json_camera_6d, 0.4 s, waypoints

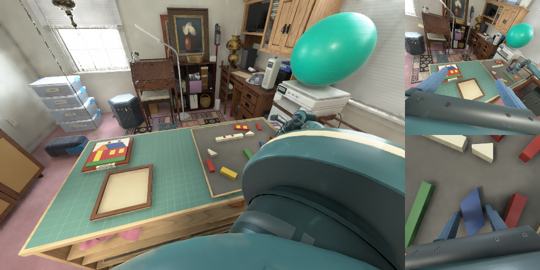R 337 61 681, -27 59 76, 63 -49 60, 58. L -438 24 152, 33 -29 90, 94 15 -30, 110. Base. Head -43 39. Camera 1361, 0 -78 -63
{"right": {"position": [0.337, 0.061, 0.681], "rotation": [-0.732, -0.637, 0.243, 0.628, -0.490, 0.604], "gripper": 0.058}, "left": {"position": [-0.438, 0.024, 0.152], "rotation": [0.043, -0.944, -0.326, 0.942, 0.148, -0.303], "gripper": 0.110}, "base": [0.000, 0.000, 0.000], "head": [-0.752, 0.679]}

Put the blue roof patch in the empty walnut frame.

{"right": {"position": [0.337, 0.061, 0.681], "rotation": [-0.731, -0.638, 0.242, 0.628, -0.491, 0.604], "gripper": 0.035}, "left": {"position": [-0.438, 0.024, 0.152], "rotation": [0.043, -0.944, -0.326, 0.942, 0.148, -0.303], "gripper": 0.110}, "base": [0.000, 0.000, 0.000], "head": [-0.751, 0.680]}
